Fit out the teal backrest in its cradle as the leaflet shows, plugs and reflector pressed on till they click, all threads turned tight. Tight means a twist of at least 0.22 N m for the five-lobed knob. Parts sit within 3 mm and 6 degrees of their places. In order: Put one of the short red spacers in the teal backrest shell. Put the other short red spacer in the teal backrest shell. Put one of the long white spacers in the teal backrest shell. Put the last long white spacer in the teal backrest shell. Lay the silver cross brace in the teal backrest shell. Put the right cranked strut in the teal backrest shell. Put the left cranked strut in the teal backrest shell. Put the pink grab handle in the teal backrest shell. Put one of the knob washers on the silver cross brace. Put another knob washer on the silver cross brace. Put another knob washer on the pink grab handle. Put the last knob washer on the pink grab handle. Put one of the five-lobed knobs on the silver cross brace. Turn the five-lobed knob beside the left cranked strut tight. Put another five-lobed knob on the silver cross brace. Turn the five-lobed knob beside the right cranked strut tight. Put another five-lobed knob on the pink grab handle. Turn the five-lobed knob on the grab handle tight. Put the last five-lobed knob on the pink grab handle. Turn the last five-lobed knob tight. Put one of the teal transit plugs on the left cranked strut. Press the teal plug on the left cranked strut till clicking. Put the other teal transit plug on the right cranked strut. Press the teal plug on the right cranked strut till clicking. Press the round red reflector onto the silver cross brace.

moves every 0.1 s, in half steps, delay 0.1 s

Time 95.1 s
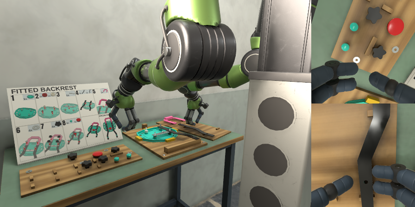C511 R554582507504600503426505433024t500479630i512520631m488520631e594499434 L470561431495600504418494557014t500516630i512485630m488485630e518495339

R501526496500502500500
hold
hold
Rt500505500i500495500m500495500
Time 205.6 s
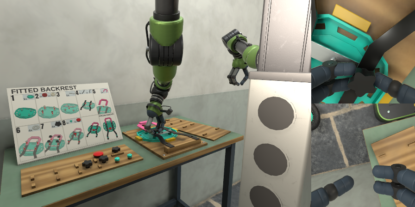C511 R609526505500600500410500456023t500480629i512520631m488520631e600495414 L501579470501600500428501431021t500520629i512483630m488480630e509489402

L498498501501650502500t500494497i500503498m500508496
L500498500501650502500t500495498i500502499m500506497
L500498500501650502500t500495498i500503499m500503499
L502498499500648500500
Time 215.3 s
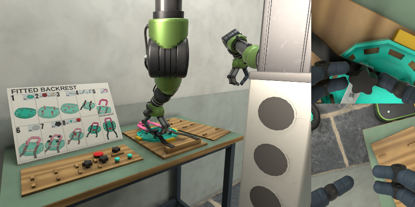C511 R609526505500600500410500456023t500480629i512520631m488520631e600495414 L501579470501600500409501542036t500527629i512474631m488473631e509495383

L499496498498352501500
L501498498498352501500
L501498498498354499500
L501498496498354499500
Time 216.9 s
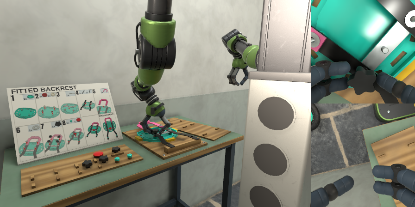C511 R609526505500600500410500456023t500480629i512520631m488520631e600495414 L501579470500600500599500484029t500524629i512477631m488477631e502493392

L501498498502442499500t500501500i500501500m500505500
Lt500498499i500502499m500501499
Lt500494497i500505498m500504498
Lt500489494i500508496m500506496
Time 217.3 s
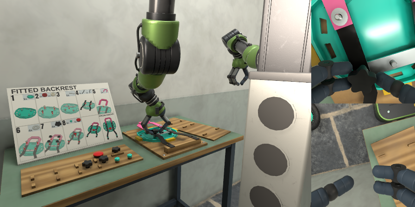C511 R609526505500600500410500456023t500480629i512520631m488520631e600495414 L501579470500600500598500520027t500523630i512478631m488479631e503494387

Lt500489494i500508496m500508496
L501498498500522500500t500486492i500512495m500511495
L501498496500568500500t500487493i500511495m500510496
L499498496500612500500t500486492i500512494m500511495
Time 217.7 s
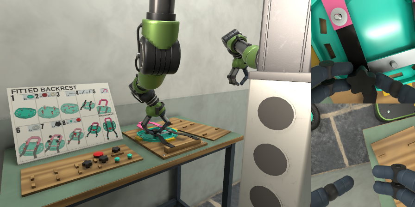C511 R609526505500600500410500456023t500480629i512520631m488520631e600495414 L501579470500600500599500514020t500519627i512481630m488482630e502494389

L499498498500640500500t500491495i500508496m500508496
L499496498498648501500t500490496i500509497m500509497
L499496498498650501500t500488495i500511496m500511496
L499496496498650501500t500486493i500512495m500512495
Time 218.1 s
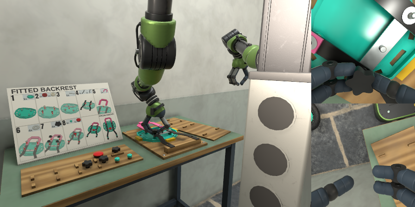C511 R609526505500600500410500456023t500480629i512520631m488520631e600495414 L501579470499600501574501432016t500516627i512483629m488483630e502489403

L499498496498650501500t500485490i500513493m500513493
L499498496498650501500t500485491
L499498498498650501500
L499498498498650501500
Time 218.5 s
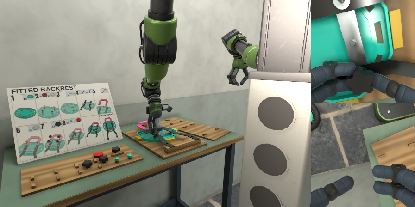C511 R609526505500600500410500456023t500480629i512520631m488520631e600495414 L501579470501600501496501400015t500516627i512483629m488483629e506487409

L498498499499652502500
L498498501501652502500
L500498500501652502500
L500498500501652502500
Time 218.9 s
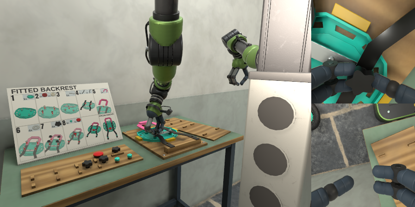C511 R609526505500600500410500456023t500480629i512520631m488520631e600495414 L500579470501600500428501430015t500516627i512483629m488484629e510490401

L500498500501652502500
L500498500502652501500
L502498501502652501500
L502498501502642501500
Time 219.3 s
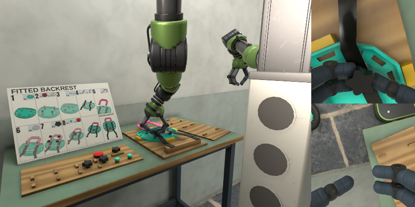C511 R609526505500600500410500456023t500480629i512520631m488520631e600495414 L500579470501600499402501520015t500516627i512483629m488484629e510495386

L502498499504618501500
L502498499504584501500
L502498499504548501500
hold
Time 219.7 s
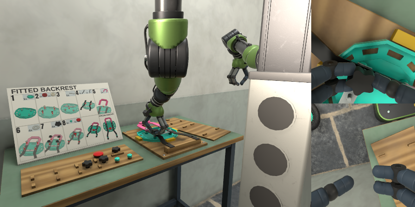C511 R609526505500600500410500456023t500480629i512520631m488520631e600495414 L500579470500600499425501566015t500516627i512483629m488484629e508496377

hold
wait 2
Lt500492496i500508497m500507497
Lt500499500i500501500m500501500
Lt500501500i500499500m500499500
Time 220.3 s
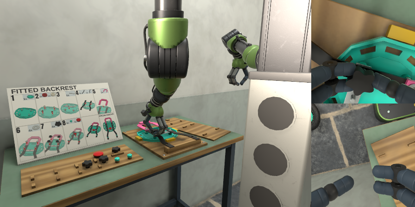C511 R609526505500600500410500456023t500480629i512520631m488520631e600495414 L500579471500600500428500570016t500517627i512483630m488484630e508496376

Lt500502500i500498500m500497500
Lt500503499i500497499m500496499
Lt500506500i500494500m500491500
Lt500508501i500494501m500490501
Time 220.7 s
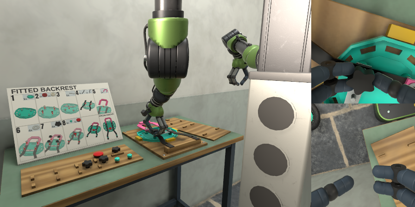C511 R609526505500600500410500456023t500480629i512520631m488520631e600495414 L500579471500600500429500570022t500521628i512480629m488482629e508496376

Lt500508502m500491502
Lt500503502m500496501
Lt500500501m500500501
L497482497500498500500t500499500i500501500m500501500
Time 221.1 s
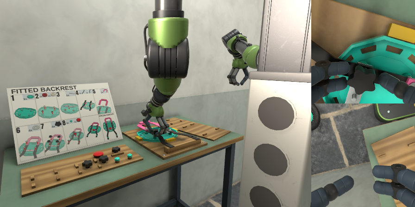C511 R609526505500600500410500456023t500480629i512520631m488520631e600495414 L501579471500600500429500571037t500528630i512475631m488473631e508496376

L493450492500492500500t500497498i500503499m500503499
L481430476499470498500t500494497i500505498m500505498
L461440453499436498500t500499500i500499500m500501500
L441464432497404497500i500498501
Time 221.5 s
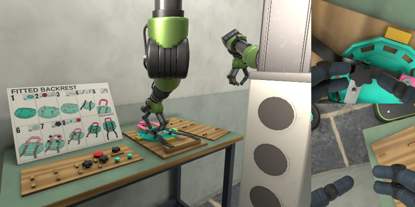C511 R609526505500600500410500456023t500480629i512520631m488520631e600495414 L499572469501600500423500564029t500524628i512478629m488476630e508496373

L426486419497386497500
L422494417497380497500t500501501
L422498417499378496500
L421500415499378498500
